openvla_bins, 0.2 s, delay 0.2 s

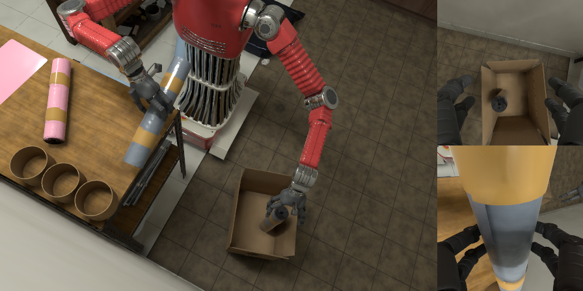R -201 -114 1035, 25 59 76, 81 30 -50, 62, tips 19 -41 146, 18 37 146, -18 38 146, -18 -41 146. L 257 275 1217, -17 74 65, -97 -26 4, 112, tips 18 64 146, 18 -64 147, -18 -64 147, -18 64 147. Camera 1851, 7 -40 -91

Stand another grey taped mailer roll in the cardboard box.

146 132 128 144 145 122 96 128 128 128 128 128 128 128 128 128 128 128 128 113 111 98 127 135 142 227 128 128 128 128 128 128 128 128 128 128 128 128
